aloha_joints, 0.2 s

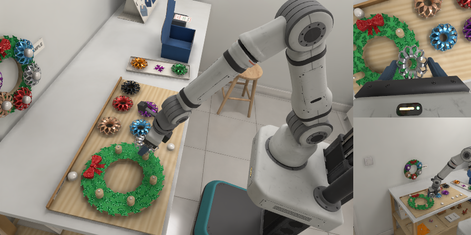R joints -24 28 117 -30 18 -127, 563 186 894, 36 -1 -93, -3 -100 0, 79. Torso joints 477. Camera 398 684 1591, 11 -69 -72, -94 -30 14
[-0.418, 0.483, 2.047, -0.518, 0.314, -2.221, 0.72, 0.477]

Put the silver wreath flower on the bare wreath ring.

[-0.447, 0.496, 2.043, -0.527, 0.305, -2.215, 0.71, 0.477]
